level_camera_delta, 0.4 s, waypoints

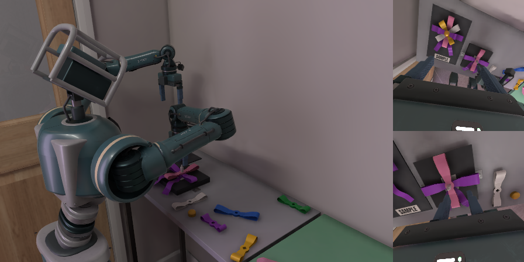R -84 580 1203, 0 100 0, 58 0 -82, 39. L -127 373 1389, 0 100 0, 68 0 -73, 110. Base. Camera 689, -1 35 94, 100 4 0

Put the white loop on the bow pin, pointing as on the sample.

R526527371499503500500 L500500500
